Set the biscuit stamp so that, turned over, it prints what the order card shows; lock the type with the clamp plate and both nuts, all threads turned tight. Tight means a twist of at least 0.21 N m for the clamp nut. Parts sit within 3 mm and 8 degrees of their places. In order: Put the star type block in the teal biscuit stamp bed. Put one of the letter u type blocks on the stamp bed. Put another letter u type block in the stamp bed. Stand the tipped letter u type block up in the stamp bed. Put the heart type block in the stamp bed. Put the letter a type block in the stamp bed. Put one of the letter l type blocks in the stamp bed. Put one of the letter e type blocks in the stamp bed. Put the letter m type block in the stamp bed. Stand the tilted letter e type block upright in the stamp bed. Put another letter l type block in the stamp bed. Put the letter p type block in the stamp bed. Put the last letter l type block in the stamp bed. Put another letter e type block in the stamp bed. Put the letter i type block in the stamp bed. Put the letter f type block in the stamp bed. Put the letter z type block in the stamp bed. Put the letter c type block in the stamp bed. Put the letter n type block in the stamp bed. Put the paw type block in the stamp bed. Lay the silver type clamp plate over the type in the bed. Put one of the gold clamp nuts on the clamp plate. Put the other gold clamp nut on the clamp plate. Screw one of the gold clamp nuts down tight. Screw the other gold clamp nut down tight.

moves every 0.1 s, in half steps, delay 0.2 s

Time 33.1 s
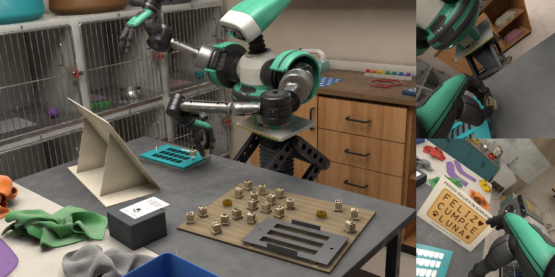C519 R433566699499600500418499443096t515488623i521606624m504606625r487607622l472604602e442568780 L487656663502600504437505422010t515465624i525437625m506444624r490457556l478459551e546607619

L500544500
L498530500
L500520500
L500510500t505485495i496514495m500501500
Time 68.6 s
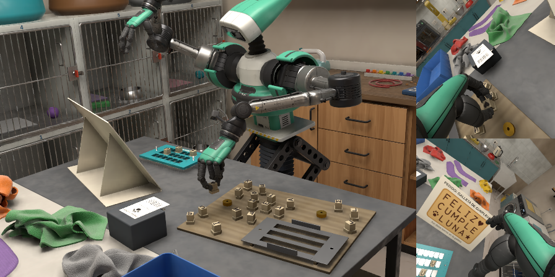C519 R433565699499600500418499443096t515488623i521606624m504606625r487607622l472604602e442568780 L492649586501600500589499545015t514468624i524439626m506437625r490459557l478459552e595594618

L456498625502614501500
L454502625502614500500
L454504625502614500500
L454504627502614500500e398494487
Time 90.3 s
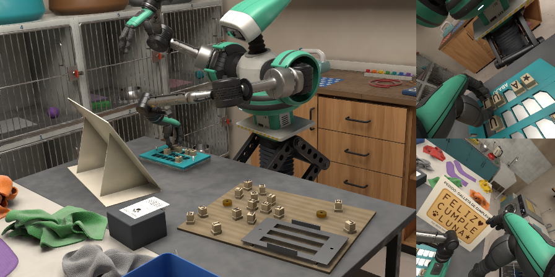C519 R433566699499600500418499443096t515488623i521606624m504606625r487607622l472604602e442568780 L455662704501600504436504423015t514468624i523438625m506438625r490457556l478458551e508600650

L500504500t500496499i500502500m500502499
Lt500501500i500499500m500499500
L500500500500502500500t500501500i500499500m500499500
Lt500502500i500498500m500499500
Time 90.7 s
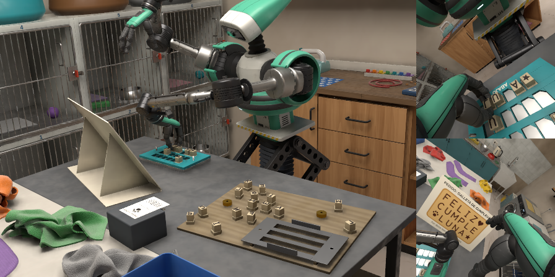C519 R433566699499600500418499443096t515488623i521606624m504606625r487607622l472604602e442568780 L455662704501600504436504423017t514469624i524437625m506437625r490457556l478458551e508600650

L500496500500498500500t500503500i500498500m500498500
L500484500t500504500i500497500m500497500
L501466498i500498500e504478493
L513450484500498500500t500505500i500496500m500496500r500501504l500502502e515466478
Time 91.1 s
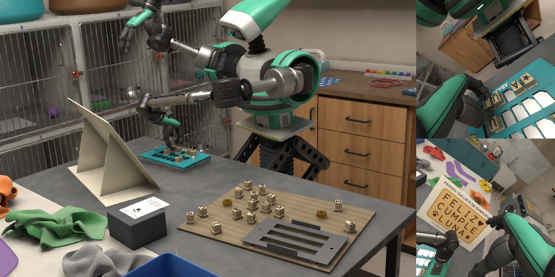C519 R433566699499600500418499443096t515488623i521606624m504606625r487607622l472604602e442568780 L455661704501600504436504423022t514471624i524434625m506434626r490457556l478458551e508600650

L525442469500494500500l501502503
L545454443500488500500r500502507l501502506
L562474420500484500500t501501500e572476418
L579488397500480500500r500499503e599482404
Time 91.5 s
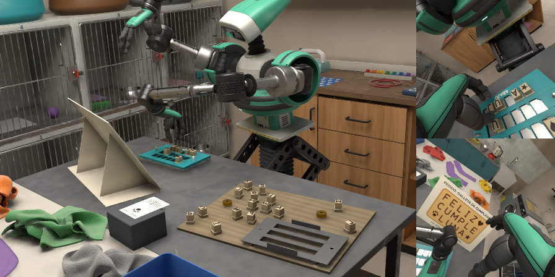C519 R433566699499600500418499443096t515488623i521606624m504606625r487607622l472604602e442568780 L458652700501600504439504421030t514476624i524431625m506431626r490458559l479460554e511594646

L588494384498478499500r500500502l500500502e615484409
L595498379498478499500r500500502l500500502e629498415
L595498379500478498500e635500430
L595500379500476498500r500501501e637502446
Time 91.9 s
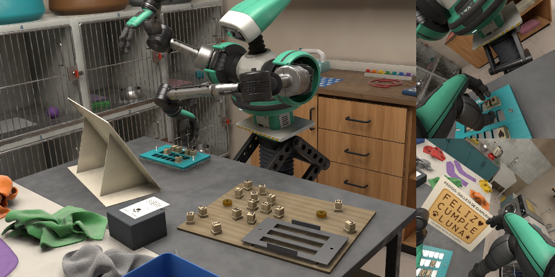C519 R433566699499600500418499443096t515488623i521606624m504606625r487607622l472604602e442568780 L476650676499600503452502412031t515476624i524431625m506430626r490459564l479461558e536590623

L593502379498476499500r500501501e635506461
L592502377498476499500e634506476
L594506377497476497500e627512488
L594504377498476499500e617514499
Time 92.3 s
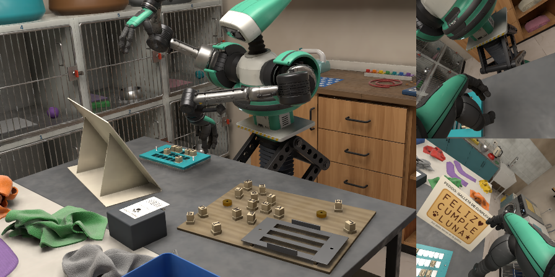C519 R433566699499600500418499443096t515488623i521606624m504606625r487607622l472604602e442568780 L495650651499600502467502406031t515476624i524431625m506430626r490460566l479461559e564592614

L594510377498478499500e609518507
L594512377498478499500
L592512377497476497500
L588514386499478496500
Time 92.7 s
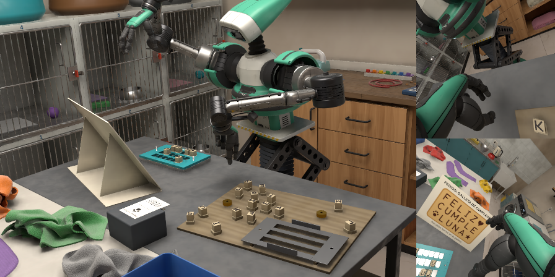C519 R433565699499600500418499443096t515488623i521606624m504606625r487607622l472604602e442568780 L513651627498600501483501402031t515476624i524431625m506430626r490460566l479461559e587595615

L577516398499480496500
L558518421498486499500
L541518444498490499500
L521512470
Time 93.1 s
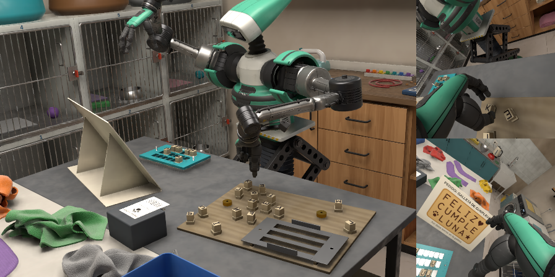C519 R433566699499600500418499443096t515488623i521606624m504606625r487607622l472604602e442568780 L529654607500600501497501400031t515476624i524431625m506430626r490460566l479461559e597598618

hold
hold
hold
L499518502
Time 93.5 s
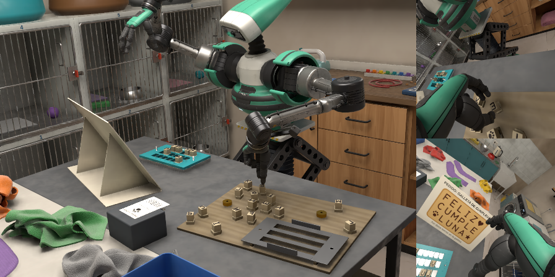C519 R433566699499600500418499443096t515488623i521606624m504606625r487607622l472604602e442568780 L532656603500600500499500400031t515476624i524431625m506430626r490460566l479461559e598599618

L497534503498500499500t500499500i500501500m500501500
L497540503t500496500i500502500m500503499
L498532500t500499500m500503500
L500520500t500494500i500507500m500507500
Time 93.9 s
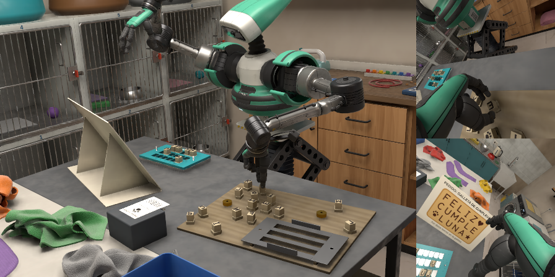C519 R433566699499600500418499443096t515488623i521606624m504606625r487607622l472604602e442568780 L531661603501600499499499400029t515475624i524431625m506431625r490460566l479461559e597599618

Lt500491500i500505500m500504500
Li500505500m500505500
Lt500499500i500505500m500505500
Lt500497499i499504499m500504499
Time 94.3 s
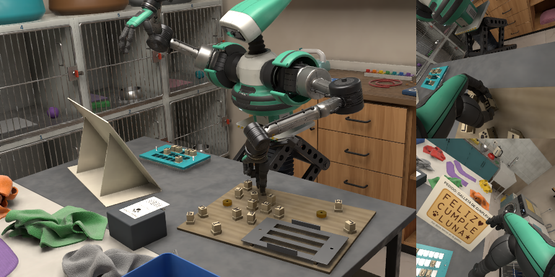C519 R433566699499600500418499443096t515488623i521606624m504606625r487607622l472604602e442568780 L531664603501600499499499400018t515469625i524436626m506436626r490460566l479461559e597600618

Lt501490497i499506498m500506497r500500497l500500498
Lt502482494i499506497m500506496
L500498502r500500497l501500497
L500486502t502482494i499508497m500508497r500500497
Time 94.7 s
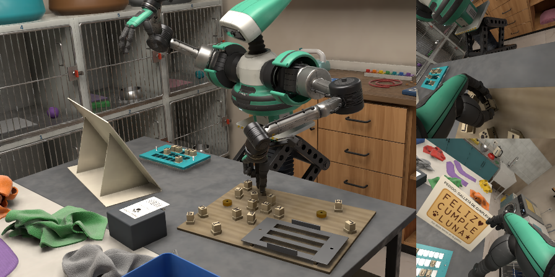C519 R433566699499600500418499443096t515488623i521606624m504606625r487607622l472604602e442568780 L531664603501600499499499400016t515469624i524438625m506438625r490460564l479461558e597600618

L498468500500498500500t501484495i499509498l501499498
L483442506500490500500r500500497l500500498
L461426516500476500500r500500497l500500498
L432440532500456500500e493484496
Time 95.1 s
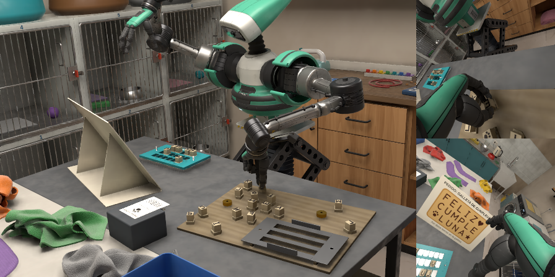C519 R433566699499600500418499443096t515488623i521606624m504606625r487607622l472604602e442568780 L530658604501600499501499400015t515468624i524438625m507438625r491460561l479460555e597599618

L407468547500436502500r500499497l500499498e493486498
L388488562500418502500
L380494572500408502500
L385496581500404502500t502484495r499499499l500499498
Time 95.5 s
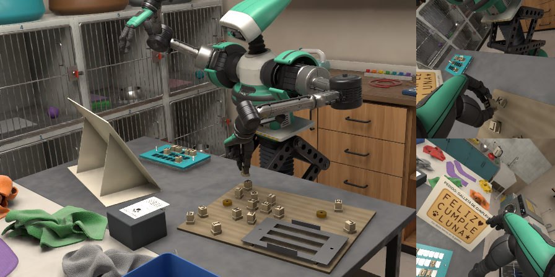C519 R433566699499600500418499443096t515488623i521606624m504606625r487607622l472604602e442568780 L513650612501600499541499409015t515468624i524438626m507438625r491459557l479460553e596596618

L394498585500406502500
L410500585499414502500
L426500581499422504500i498509497r500498499e480486493
L438502580499428504500e467480492
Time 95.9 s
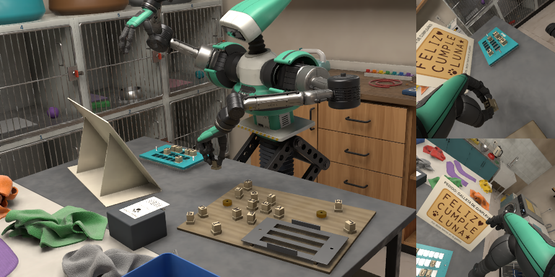C519 R433566699499600500418499443096t515488623i521606624m504606625r487607622l472604602e442568780 L494649626502600499583498445015t515468624i524438626m507438625r490459557l478459551e594596617

L446502580501432504500e450476490
L451504581500434502500
L453506582499434502500
L456506592499428502500
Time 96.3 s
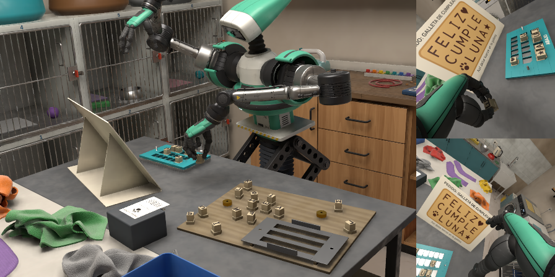C519 R433565699499600500418499443096t515488623i521606624m504606625r487607622l472604602e442568780 L480650644502600500600498496015t515468624i524438625m507438625r490457556l478459551e583591615

L456506600500422502500
L461508607500420502500
L467512612500420502500e314478556
L476516601499432502500
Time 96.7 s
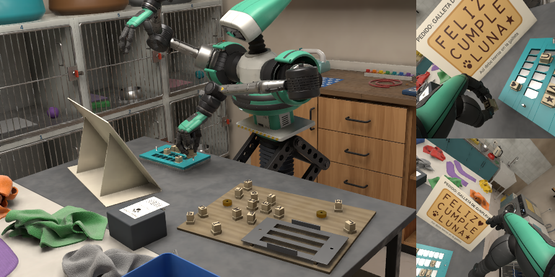C519 R433566699499600500418499443096t515488623i521606624m504606625r487607622l472604602e442568780 L472651663501600500589499546015t515468624i524438625m507438625r490457556l478459551e555586617

L485518578498448500500
L494514547500470500500
hold
L502500501
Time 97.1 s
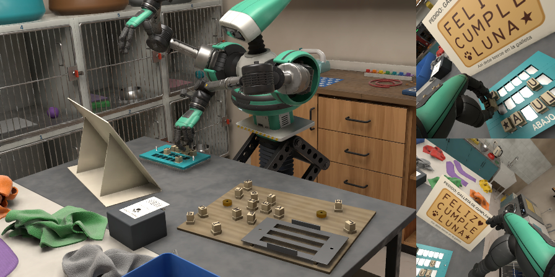C519 R433566699499600500418499443096t515488623i521606624m504606625r487607622l472604602e442568780 L468655680501600499566500575015t515468624i524438625m507438625r490457556l478459551e529586629

L502498500500500500500
hold
hold
L498508500500498500500
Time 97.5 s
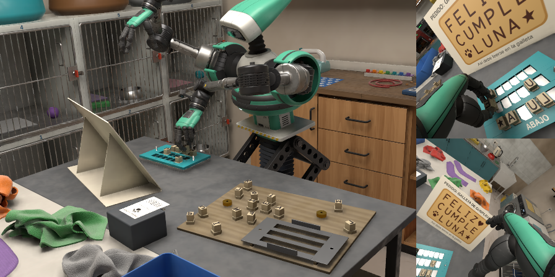C519 R433566699499600500418499443096t515488623i521606624m504606625r487607622l472604602e442568780 L468655680501600499565500576015t515468624i524438625m507438625r490457556l478459551e528586629

L499518502499494502500
L500524502
L500524502
L500522500
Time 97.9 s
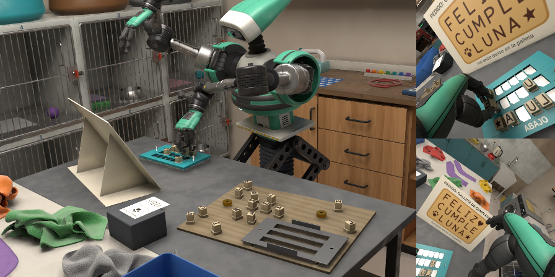C519 R433566699499600500418499443096t515488623i521606624m504606625r487607622l472604602e442568780 L468658680500600499563501578015t515468624i524438625m507438625r490457556l478459551e527588630

L500518500
L502510500
Lt503484495
hold
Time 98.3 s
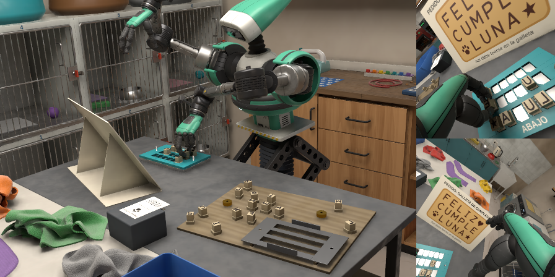C519 R433565699499600500418499443096t515488623i521606624m504606625r487607622l472604602e442568780 L468660680499600499563502578015t515468624i524439625m507438625r490457556l478459551e526589630

hold
L498504500
hold
hold
